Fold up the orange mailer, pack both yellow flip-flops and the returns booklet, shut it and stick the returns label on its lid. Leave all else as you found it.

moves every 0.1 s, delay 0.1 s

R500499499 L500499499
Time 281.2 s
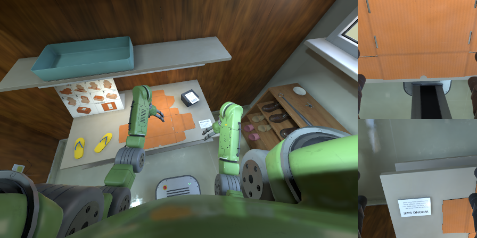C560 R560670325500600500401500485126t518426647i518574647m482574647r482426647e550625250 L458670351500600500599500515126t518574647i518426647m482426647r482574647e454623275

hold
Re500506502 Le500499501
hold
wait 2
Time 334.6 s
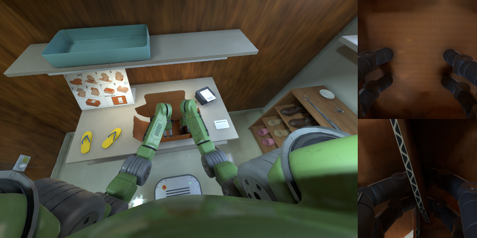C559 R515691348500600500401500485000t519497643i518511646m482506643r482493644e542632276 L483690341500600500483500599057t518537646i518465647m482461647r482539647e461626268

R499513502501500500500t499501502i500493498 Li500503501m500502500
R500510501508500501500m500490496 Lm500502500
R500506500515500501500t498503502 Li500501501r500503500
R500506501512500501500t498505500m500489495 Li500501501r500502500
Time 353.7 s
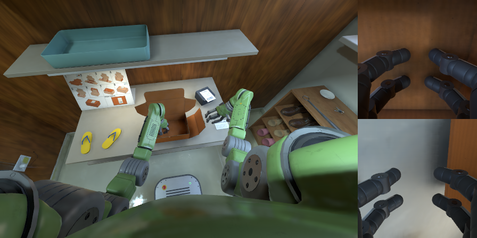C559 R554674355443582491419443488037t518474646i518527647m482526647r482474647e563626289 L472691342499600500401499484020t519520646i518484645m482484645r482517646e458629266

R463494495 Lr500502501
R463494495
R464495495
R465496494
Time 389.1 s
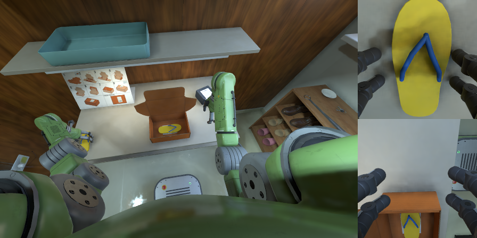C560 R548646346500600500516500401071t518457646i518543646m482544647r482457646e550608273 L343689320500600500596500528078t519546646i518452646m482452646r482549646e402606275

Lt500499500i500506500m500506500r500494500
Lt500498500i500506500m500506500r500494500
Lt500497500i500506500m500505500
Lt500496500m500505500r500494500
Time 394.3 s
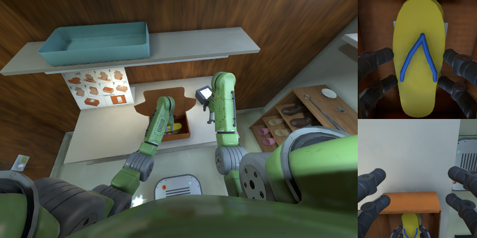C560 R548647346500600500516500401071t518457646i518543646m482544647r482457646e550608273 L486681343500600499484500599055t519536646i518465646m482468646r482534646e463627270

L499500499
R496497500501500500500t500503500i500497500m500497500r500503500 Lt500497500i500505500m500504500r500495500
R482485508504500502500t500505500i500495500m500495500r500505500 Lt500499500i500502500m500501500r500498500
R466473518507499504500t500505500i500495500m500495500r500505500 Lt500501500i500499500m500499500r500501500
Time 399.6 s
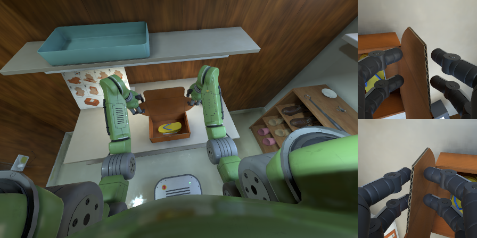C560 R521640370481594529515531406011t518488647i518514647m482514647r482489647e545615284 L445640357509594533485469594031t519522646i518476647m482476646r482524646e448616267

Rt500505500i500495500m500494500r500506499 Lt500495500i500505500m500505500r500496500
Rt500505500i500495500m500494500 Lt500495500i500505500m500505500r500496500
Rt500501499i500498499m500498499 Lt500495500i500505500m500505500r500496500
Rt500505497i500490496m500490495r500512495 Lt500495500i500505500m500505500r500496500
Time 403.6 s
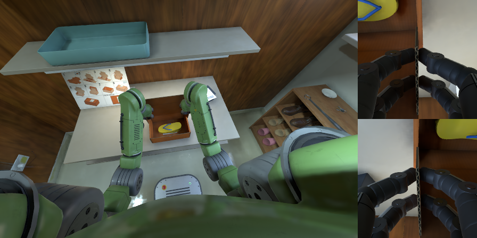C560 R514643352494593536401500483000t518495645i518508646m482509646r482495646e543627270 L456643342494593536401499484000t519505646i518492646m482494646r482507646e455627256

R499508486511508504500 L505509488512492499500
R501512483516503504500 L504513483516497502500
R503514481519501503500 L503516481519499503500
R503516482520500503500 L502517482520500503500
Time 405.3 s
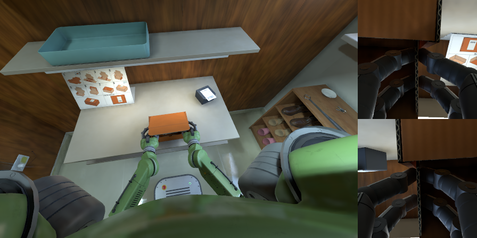C559 R516663338486540591401497486000t518495645i518508646m482509647r482496646e576633224 L459663328484539591402503482000t519505646i518492646m482494647r482507646e436632202

Ri500501500m500501500r500499500 Lt500501500i500499500m500499500r500501500
Rt500499500i500502500m500502500r500499500 Lt500501500i500498500m500499500r500501500
Rt500499499i500502499m500502499r500499499 Lt500502499i500498499m500498499r500502499
Rt500498499i500503499m500503499r500498499 Lt500502499i500497499m500498499r500502499
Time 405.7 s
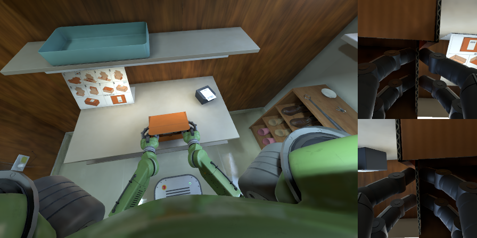C559 R516663338486540591401497486002t518492646i518510646m482511647r482493647e576633224 L459663328484539591402503482002t519508647i518491647m482491647r482509646e436632202

Rt500491500i500508500m500508500r500489499 Lt500509499i500492500m500491499r500509500
Rt500483500i500514500m500513500r500481499 Lt500516499i500487500m500486500r500514500
Rt500479500i500516501m500515500r500480500 Lt500522499i500483501m500483501r500518501
Rt500488500i500511500r500487500 Lt500519500i500481500m500481500r500519500
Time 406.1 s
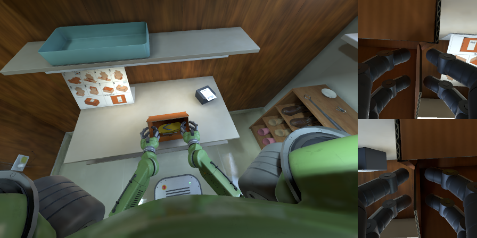C559 R516663338486540591401497486024t518480646i518519646m482520646r482481646e576633224 L459663328484539591402503482023t519520646i518482646m482482646r482519646e436632202

Rt500496501r500495501 Lt500516500i500481500m500481500r500519500
Ri500502500m500502500 Lt500514501i500481500m500481500r500519500
Lt500515501i500481500m500481500r500520500
Lt500517500i500481500m500481500r500520500
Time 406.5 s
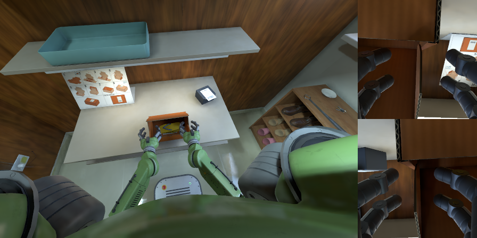C559 R516663338486540591401497486040t518472647i518527646m482528646r482472647e576633224 L459663328484539591402503482067t519542646i518459647m482460647r482541646e436633202

Lt500517500i500481500m500481500r500519500
Lt500516500i500481500m500481500r500519500
Lt500518500i500481500m500481500r500518500
Lt500511501
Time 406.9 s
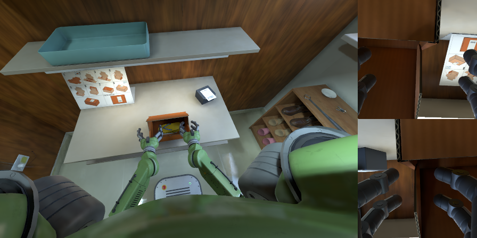C559 R516663338486540591401497486040t518472647i518527646m482528646r482472647e576633224 L459663328484539591402503482112t519563647i518436647m482437647r482565647e436632202

hold
Lt500504500m500498500
Lt500502499
hold
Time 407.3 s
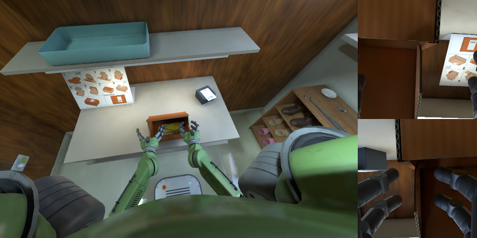C559 R516663338486540591401497486040t518472647i518527646m482528646r482472647e576633224 L459663328484539591402503482126t519574647i518426647m482426647r482574647e436632202

R501496491 L501496491
R503489474 L504489474
R502481465501498496500 L503484463499499500500
R498477467503495489500 L497483462498496500500
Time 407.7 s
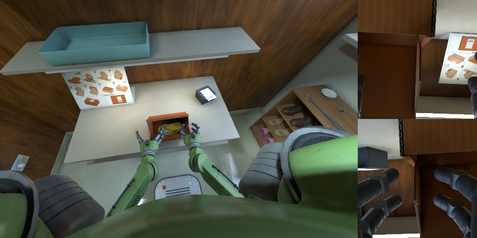C560 R517660331486540591401498486040t518472647i518528646m482528646r482472647e581631223 L460660321484539591402503482126t519574646i518426647m482426647r482574647e431630200

R491475474504492481500 L481485472496490499500
R485473480505490475500 L460489484494482498500
R482472485505489471500 L446491496492475495500
R481471486506488470500 L442491506492470492500
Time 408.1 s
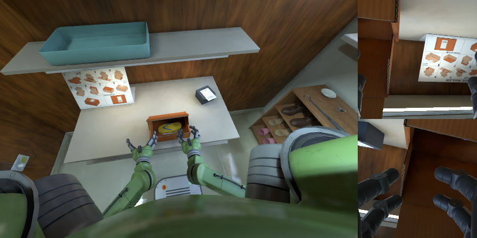C559 R513649320486538591407528474040t518472647i518528646m482528646r482472647e594628234 L449655311470546584407504464126t519574646i518426647m482426647r482574647e421624198

R481471488506488469500 L444491518492470489500
R481472493506488469500 L449492530493473487500
R479472499505488470500 L459493544493481486500
R477471503505488470500 L472495555493492485500
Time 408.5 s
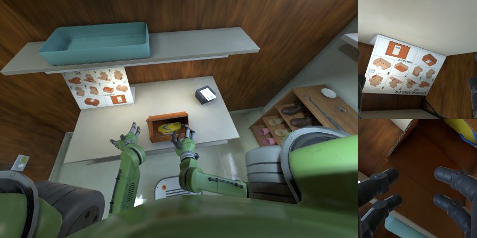C559 R505637316486536592435567464040t518472647i518528646m482528646r482472647e589631246 L425652319450561561429512430126t519574646i518426647m482426647r482574647e447633203

R477471507506488470500 L488496561492502485500
R477471510506488470500 L504497561491511486500
R477471511506488470500 L518498557490517487500
R477471511506488470500 L530499553489522487500
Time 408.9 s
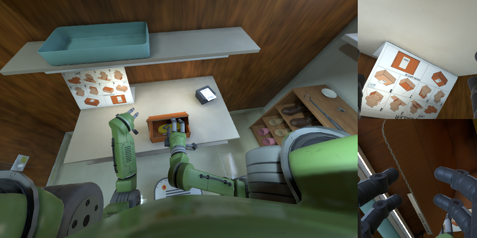C560 R496624319486535593477590463040t518472647i518528646m482528646r482472647e576634247 L424652344468577555428518433126t519574646i518426647m482426647r482574647e453638237

R483477509505490477500 L539501547489524488500
R493488504502495489500 L545503541489525488500
L551503535488526488500
L555503529487526488500
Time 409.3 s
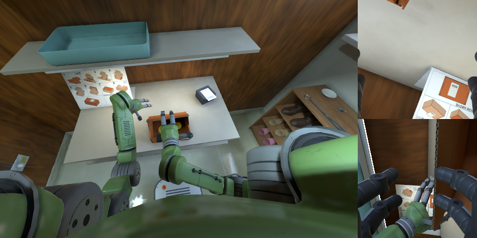C560 R490617322485534593505594466040t518472647i518528646m482528646r482472647e564634249 L444653365504590544411523461126t519574646i518426647m482426647r482574647e450630268

L557504523485524487500
L558505519483523487500
L552511513483520488500
L542522506486516491500
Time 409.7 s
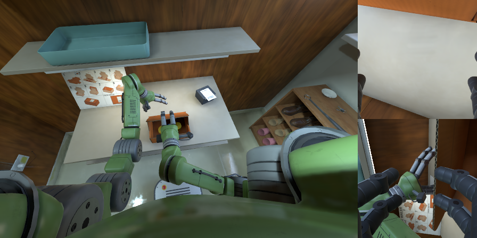C560 R490617322485534593505594466040t518472647i518528646m482528646r482472647e564634249 L466656373529594519407532483126t519574646i518426647m482426647r482574647e450622284

L527523500490510494500
L512512498496504497500
hold
hold
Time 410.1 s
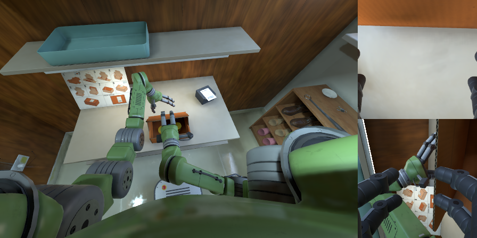C560 R490617322485534593505594466040t518472647i518528646m482528646r482472647e564634248 L475662373537593504408537490126t519574646i518426647m482426647r482574647e452615294

hold
hold
hold
R499501500 L500501500
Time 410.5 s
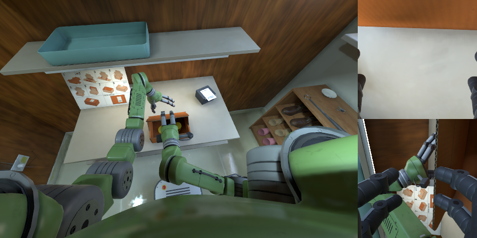C560 R490617322485534593505594466040t518472647i518528646m482528646r482472647e564634249 L476663373537593505408537490126t519574646i518426647m482426647r482574647e453616294

hold
hold
hold
R500508503t500505500i500495500m500496500r500505500
R499516508
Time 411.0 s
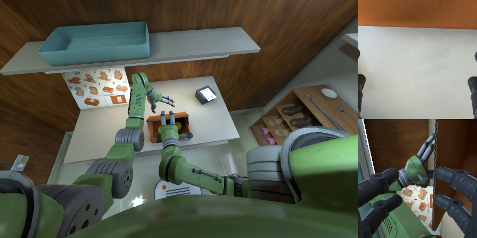C560 R490617322485534593505594466040t518472647i518528646m482528646r482472647e564634249 L475663373537593505408537490126t519574646i518426647m482426647r482574647e453616294

R499518510t500505500m500496500r500505500
R498516509t500505500i500496500m500496500r500505500
R498514509t500505500i500496500m500496500r500505500
R498512508t500505500i500496500m500496500r500505500
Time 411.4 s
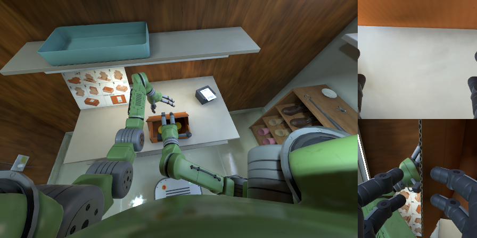C560 R489625327485534593505594466027t518479647i518522646m482523646r482479647e565635247 L475663373537593505408537490126t519574646i518426647m482426647r482574647e453616294

R500507505t500505500i500496500m500496500r500505500 L501501496
Rt500505500i500496500m500496500r500505500 L501502492
Rt500505500i500496500m500496500r500505500 L501503490
Rt500505500i500496500m500496500r500505500 L501503491
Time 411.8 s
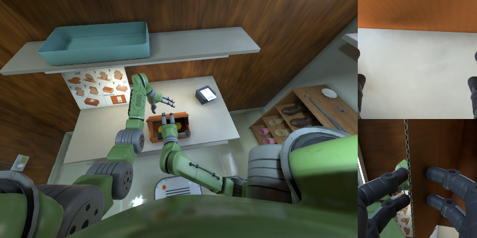C560 R489628329485534593505594466018t518484647i518518646m482519646r482484647e565636246 L476664372537593505408537490126t519574646i518426647m482426647r482574647e453617292

Rt500505500i500496500m500496500r500505500 L502504491
Rt500505500i500495500m500496500r500506500 L501503492
Rt500505500i500495500m500496500r500506500
Rt500505500i500495500m500496500r500506500 L500500498
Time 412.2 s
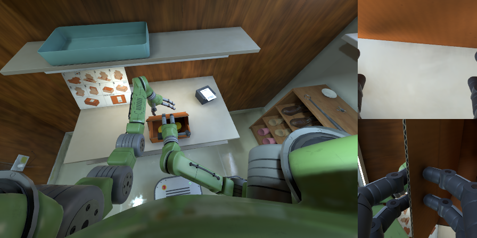C560 R489628329485534593505594466006t518491647i518513647m482514646r482490647e565636247 L476665368537593505408537490126t519574646i518426647m482426647r482574647e453620289

Rt500501500i500500499m500496500r500505500
Rt500505498i500493497m500494498r500507497
Rt500515492i500479489m500480490r500520488 L500499499
Rt500524486i500467481m500468481r500531479
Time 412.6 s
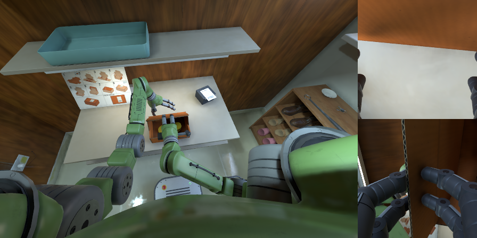C560 R489628329485534593505594466003t518493647i518512646m482512647r482494647e565636247 L476666368537593505408537490126t519574646i518426647m482426647r482574647e453620289

Rt500525484i500464477m500465477r500534475 L500498499
L500498498
R499499499501500500500r500533477
hold
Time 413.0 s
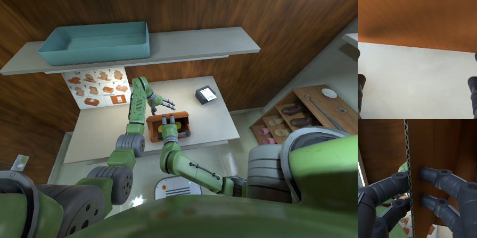C560 R489628329485535593505594466000t518496646i518510645m482510645r482496645e565636246 L476665368537593505408537490126t519574646i518426647m482426647r482574647e453620289

R500499499r500532477
hold
R500500498504500501500 L500499499
R500502496509500501500 Lt500500501
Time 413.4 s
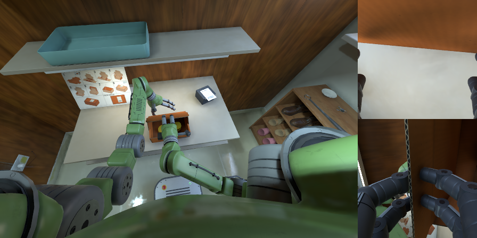C560 R489628329485534593505594466000t518496646i518510645m482510645r482496645e565636247 L476665368537593505408537490126t518574646i518426647m482426647r482574647e453620289

R501504495513500502500
R501504495515500503500
R501505495515500502500 Lt500499500
R500505495514500502500
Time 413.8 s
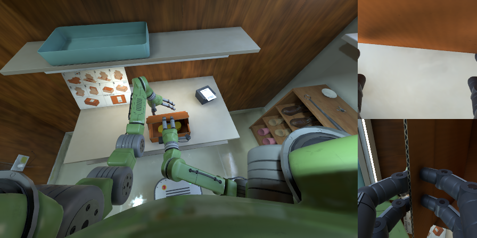C560 R489629328484518597503598483000t518496646i518510645m482510645r482496645e570636246 L476665368537593505408537490126t518574647i518426647m482426647r482574647e453620289

R500507495513500502500
R501510494511500502500
R501513493509500502500
R501516492507500501500
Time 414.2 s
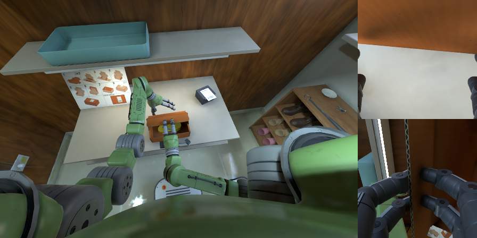C560 R489633325484502599500600498000t518496646i518510645m482510645r482496645e574637246 L476665368537593505408537490126t518574647i518426647m482426647r482574647e453620289

R501519493506500501500 L500499498500501500500
R500522495506500501500 L501499497501504500500
R500523498507500501500 L501499495501505500500t501499500
R499524503508500501500 L502499494501505500500
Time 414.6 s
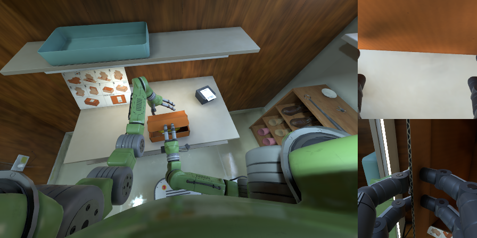C560 R489641323483491598498600509000t518496645i518509645m482509644r482496645e575638248 L476665368537593504407537496126t517577646i518426647m482426647r482574647e453620289

R499525508508501501500 L502499494501505500500t503496501
R498525510508501501500t500522486i500466478m500468480r500531479 L502499494500505500500t503495502
R498519509506501500500 L502499495500504499500t504493503
R499510505t500520488i500464476m500467479r500530481 Lt504493503
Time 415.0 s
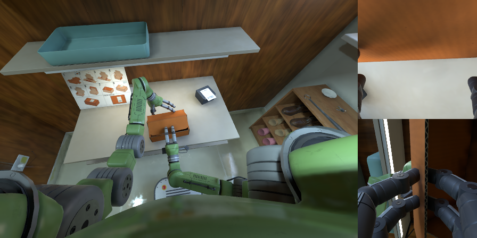C560 R489649325484480597496598520000t518498644i518510646m482510645r482497644e571639247 L476665366537593503407537504126t517578645i518426647m482426647r482574647e453620289

R500505503500501499500i500463475m500466477 Lt504492504
R500503502 Lt503491504
hold
R500502502t500501500i500486492m500488493r500507497 Lt503490503
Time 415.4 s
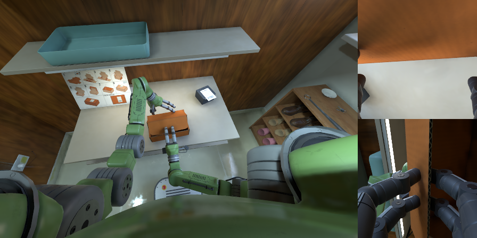C560 R489650325483477596495597522000t518498644i518510647m482510645r482497644e570640247 L476665366537593503407537506126t518577646i518426647m482426647r482574647e453620289

Rt500501500i500509501m500507500r500501500 Lt503489503
Ri500511502m500510501r500501500
Rt500502499i500512502m500510501r500501500 Lt503490503
Ri500513502m500512502 L502499497499498500500
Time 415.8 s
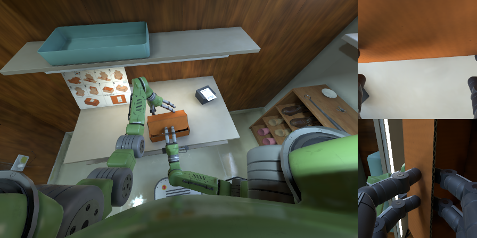C560 R489651326484478596496598522004t518498644i518518648m482516646r482496644e570640247 L477665366537593503407537506126t519573647i518426647m482426647r482574647e453620288

Ri500511501m500512501
Ri500511500m500512501
Ri500510500m500511500
Lt501494502
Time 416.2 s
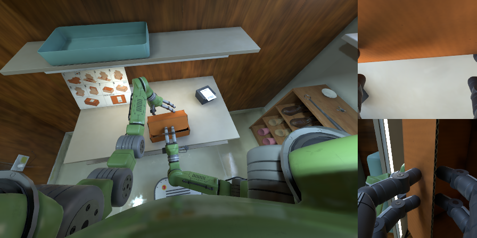C560 R489651326484478596496598521017t518498644i518531649m482530647r482496644e570640247 L477665366537593503407537505126t520572647i518426647m482426647r482574647e453620288

Lt501495502
hold
Lt501496502
hold
R500500502497500500500 L501500498t500496502
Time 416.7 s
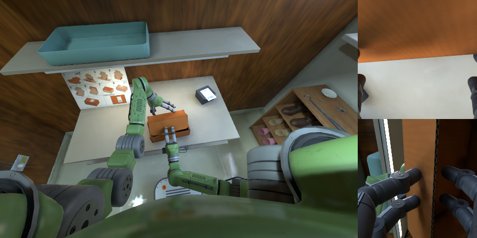C560 R489651326484478596496598521022t518498644i518536649m482535647r482496644e570640247 L477665366537593503407537505126t519573647i518426647m482426647r482574647e453620288

R501500505489499498500 L498500498500499499500t500496501
R501499507481497496500 L496500499
R501499507477496495500i500510499m500511499 L496500499t501498501
R500500506476497495500r500503499 L496500498501500500500t501499500
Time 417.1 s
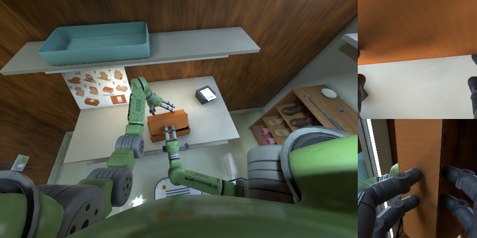C560 R489651328480497598500600503022t518498644i518536649m482536647r482494645e573638246 L475665366537593503407537505126t518571648i518426647m482426647r482574647e452620288

R500501505476498495500i500510498m500511499r500503499 Lt501500500
R499501503478499496500i500506499m500507499 L498500498t501501499i500501500
R499502501487500497500 L499500498500500499500t501503499
R499502500495500498500 Lt501503499
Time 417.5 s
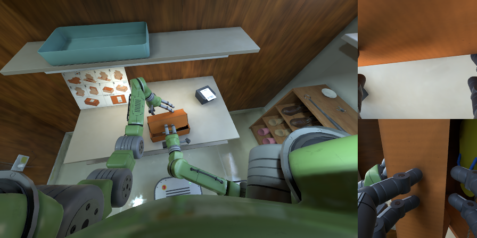C560 R489652329478529593506596472033t518499644i518547647m482548646r482496644e574636243 L474665366538593504407537506126t518571648i518426647m482426647r482574647e452621288

Lt501503499
Lt501503499
hold
R500502501496500499500 Lt501502499
R501503501488501497500 L499500498500501500500
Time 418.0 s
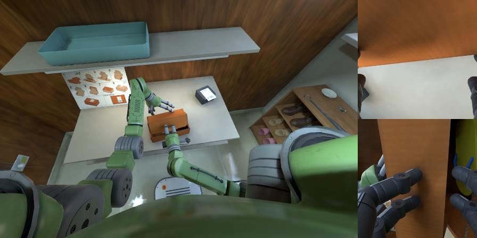C560 R488652329478530593507595470033t518499644i518548647m482549646r482496644e574636243 L474665366538592504408538506126t519574647i518426647m482426647r482574647e452621288

R501505501480501495500 L499499498500502500500i500500499
R500507501477500494500 L500499497501503500500t500501499
R499510501478500495500 L500499496501504500500
R499513500481500495500 L501499495501506500500i500499500
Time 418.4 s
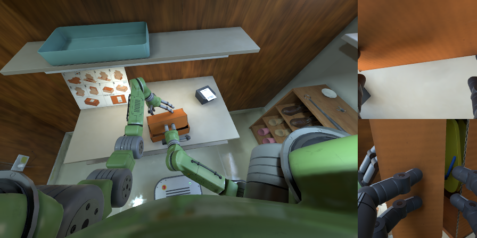C560 R489654329481552583512586450033t518499644i518548647m482549646r482499642e569636243 L474665366538592504408538509126t519575646i518427646m482426647r482574647e452621287

R499515499484500496500 L500499494502507500500
R499517500489500498500r500497502 L500499494502508500500
R499518500494500499500 L500499493502508500500t501498501
R500517501497500499500r500497502 L500499492502509500500
